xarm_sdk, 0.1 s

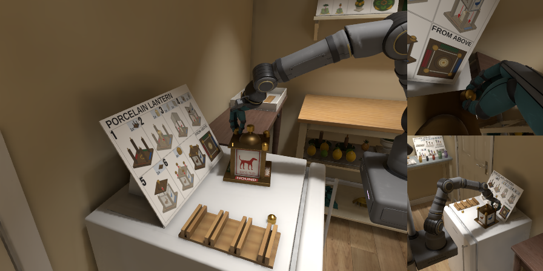R 572 57 133, 0 1 -100, 77 -64 -1, 12, tips 12 27 104, 20 52 105, 3 50 104. Base. Camera 344 825 459, 39 -83 -40, -91 -41 -3
arm.set_servo_cartesian([572.3, 57.2, 132.6, -179.3, -0.5, 49.9])
arm.set_gripper_position(127)
arm.move_thumb(12.0, 26.5, 103.5)
arm.move_index(19.8, 52.5, 105.5)
arm.move_middle(3.4, 49.9, 103.9)
base.move(0.0, 0.0, 0.0)

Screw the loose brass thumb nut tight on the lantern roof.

arm.set_servo_cartesian([574.0, 58.9, 134.1, -180.1, 0.0, 14.7])
arm.set_gripper_position(0)
arm.move_thumb(18.7, 38.9, 99.7)
arm.move_index(16.6, 39.8, 101.0)
arm.move_middle(3.3, 50.1, 103.4)
base.move(-0.1, 0.0, 0.0)
